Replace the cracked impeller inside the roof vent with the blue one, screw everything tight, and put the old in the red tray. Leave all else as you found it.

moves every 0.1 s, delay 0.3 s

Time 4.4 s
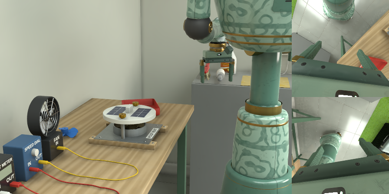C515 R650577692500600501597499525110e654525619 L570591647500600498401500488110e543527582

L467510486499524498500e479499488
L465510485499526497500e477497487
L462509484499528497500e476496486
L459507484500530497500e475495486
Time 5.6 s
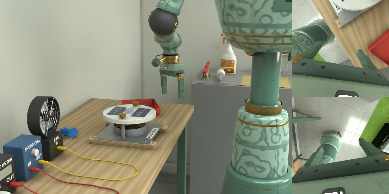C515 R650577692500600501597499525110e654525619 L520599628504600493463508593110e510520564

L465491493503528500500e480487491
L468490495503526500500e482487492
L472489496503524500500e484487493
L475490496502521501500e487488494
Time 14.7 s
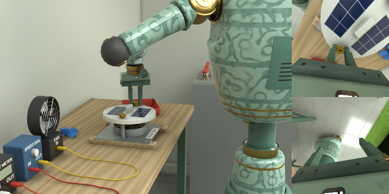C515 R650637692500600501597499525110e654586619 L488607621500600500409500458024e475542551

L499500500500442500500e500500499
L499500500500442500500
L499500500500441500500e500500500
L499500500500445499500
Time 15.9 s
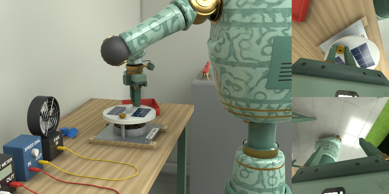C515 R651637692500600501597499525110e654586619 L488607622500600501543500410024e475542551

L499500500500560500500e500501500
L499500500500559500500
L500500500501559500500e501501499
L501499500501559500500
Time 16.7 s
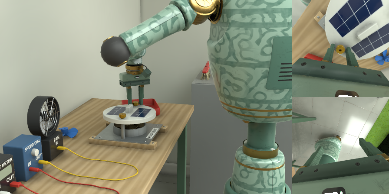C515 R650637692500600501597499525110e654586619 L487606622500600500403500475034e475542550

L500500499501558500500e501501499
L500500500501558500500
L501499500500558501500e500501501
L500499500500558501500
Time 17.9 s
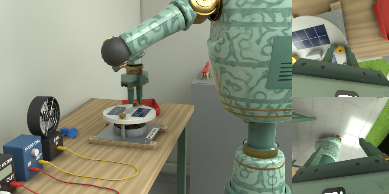C515 R650637692500600501597499525110e654586619 L487607622500600500581500558034e476543551

L500499499500558500500e501501500
L500499500500554500500
L500500500500534500500
L500500500
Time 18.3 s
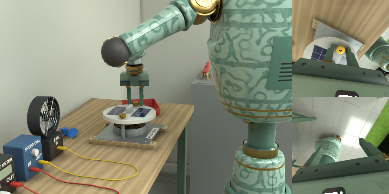C515 R650637692500600501597499525110e654586619 L487607621500600500599500484034e476543550

hold
L500500500501500500500
hold
hold
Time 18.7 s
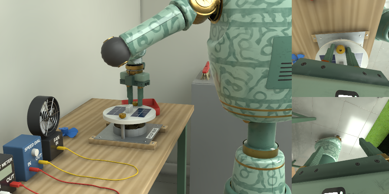C515 R650637692500600501597499525110e654586619 L487607622500600500584500446034e476543551

L501499500499475500466e500501501
L501499500499450500500
L500500500500442500500e500500500
L500500500500442500500
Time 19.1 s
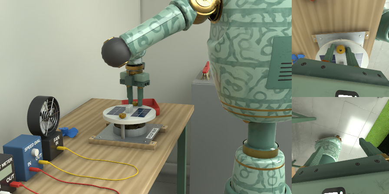C515 R650637692500600501597499525110e654586619 L488606622500600500591500459026e476543551

L500500500500442500500e500501500
L500500500500441500500
L500500500500441500500e501501500
L500500500500442500500
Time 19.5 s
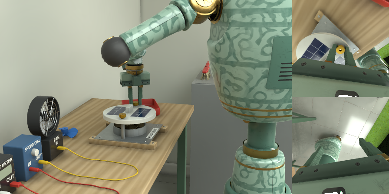C515 R650637692500600501597499525110e654586619 L488606622500600500590500544025e476543551

L500500500499442500500e500501501
L500500500499442499500
L500500500500441499500e500500500
L500500500500441500500e500500500
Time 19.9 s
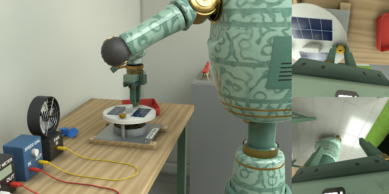C515 R650637692500600501597499525110e654586619 L487606622500600500533500594025e476542550

L500500500499442500500e500501501
L500500500499442500500
L500500500500441499500e500500501
L500500500500441499500
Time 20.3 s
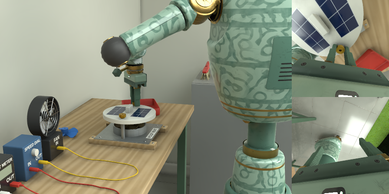C515 R650637692500600501597499525110e654586619 L487606621500600500438499579025e476543550

L500500500500442499500e501501501
L500500500499442499500
L500500501500441499500e500500501
L500500501500441499500e501502500
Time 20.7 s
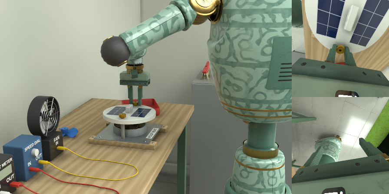C515 R651637692500600501597499525110e654586619 L488606621499600501400499502024e475542550

L500500500500442499500
L500500500500442500500e501501499
L500500500500441500500
L500500500500441500500e500501500
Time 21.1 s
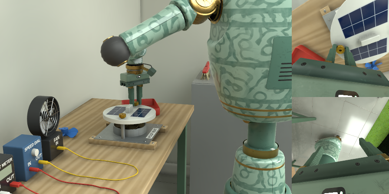C515 R650637692500600501597499525110e654586619 L488606621500600500436500423024e475542551

L500500500500442500500
L500500500500446500500e501501500
L500500500500466500500
hold
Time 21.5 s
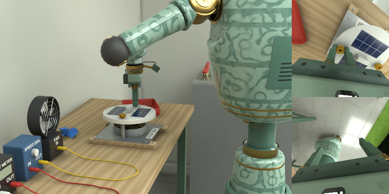C515 R650638692500600501597499525110e654586619 L488606622500600500509500400024e475542551

L500500500500498500500
hold
hold
L500500500500525500510
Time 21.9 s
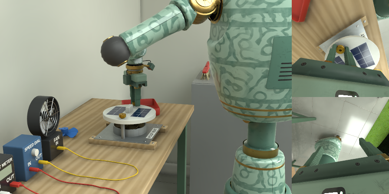C515 R650637692500600501597499525110e654586619 L488606622500600500548500412024e475542551

L500500500500550500500e500501500
L500500500500558500500
L500499500500558500500e501501500
L500499500500558500500
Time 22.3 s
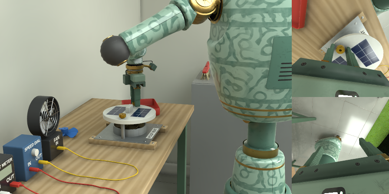C515 R650637692500600501597499525110e654586619 L487606622500600500513500401034e475542551

L500500500500559500500e500501500
L500500499500559500500
L501500499500558500500e501501499
L500499500501558500500
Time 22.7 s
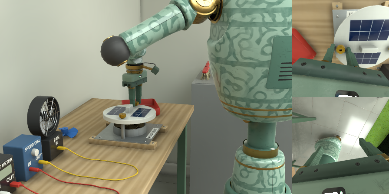C515 R650637692500600501597499525110e654586619 L487606622500600500431500427034e475542551

L500499500501559500500e501501500
L500500500500558500500
L500500500500558500500e500502501
L500500500500559501500
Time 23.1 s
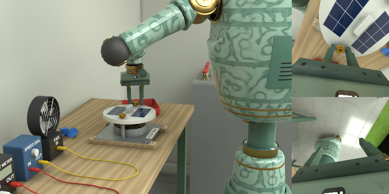C515 R650637692500600501597499525110e654586619 L487606622500600501400500497034e475542551

L501500499501559501500e501501499
L500499500501558500500e502501499
L500500500500558500500
L500500500500558500500e500501500
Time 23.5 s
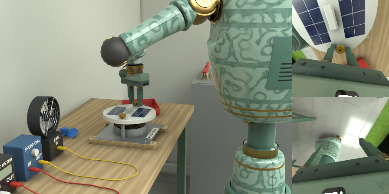C515 R650637692500600501597499525110e654586619 L488606622500600500435500576034e475542551

L500500500500558500500
L500499499501558500500e501501499
L500499499501559500500
L500500500500559501500e501502500
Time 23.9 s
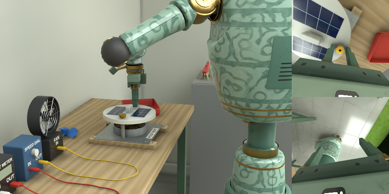C515 R650637692500600501597499525110e654586619 L488606622500600500528500596034e475543551

L500500500500558501500
L500500500501558500500e501501499
L501500500501558500500
L501499500500558500500e501502500
